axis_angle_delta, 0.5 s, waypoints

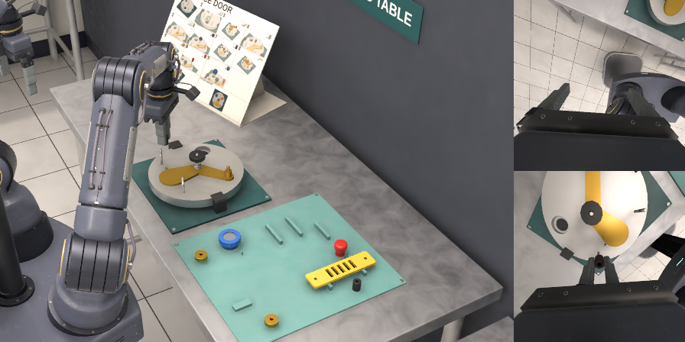R 471 118 128, 0 0 -100, -87 -50 0, 17. L 218 313 309, 0 0 -100, 0 -100 0, 110. Base. Camera -436 -1137 1172, 56 57 -60, 72 -70 1

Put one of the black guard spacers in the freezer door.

right position: -0.3 1.5 -1.2; rotation: 0.87 -0.12 0.47 0.3; gripper: 1.0
left position: 0.0 -0.1 0.0
base: 0.0 0.0 0.0
